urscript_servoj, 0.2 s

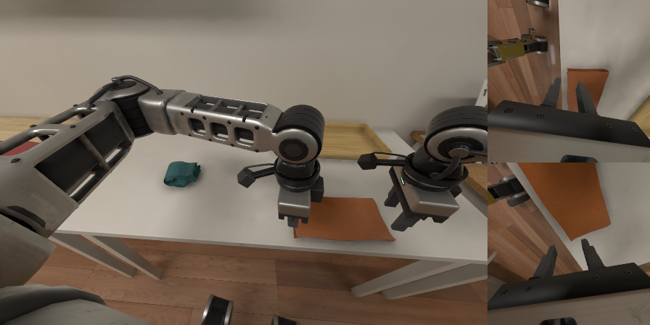R joints 100 59 -102 122 -94 94 -22, 374 -264 121, 3 -20 -98, 100 -8 5, 48. L joints 88 15 -88 114 85 -82 8, 321 -45 122, 3 -18 -98, 100 -4 4, 30. Torso joints 373. Base. Camera 120 19 450, 70 17 -69, 23 -97 0
servoj([1.7436, 1.0318, -1.7754, 2.1331, -1.6430, 1.6402, -0.3913]) # right
rq_move(144) # right
servoj([1.5372, 0.2560, -1.5362, 1.9970, 1.4908, -1.4397, 0.1313]) # left
rq_move(185) # left
set_torso([0.373])
set_base([0.000, 0.000, 0.0000])

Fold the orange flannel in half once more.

servoj([1.7240, 0.9115, -1.7434, 2.1116, -1.6117, 1.6413, -0.0343]) # right
servoj([1.5485, 0.3879, -1.5339, 2.0912, 1.5274, -1.4696, -0.1369]) # left
set_base([0.000, 0.000, -0.0002])
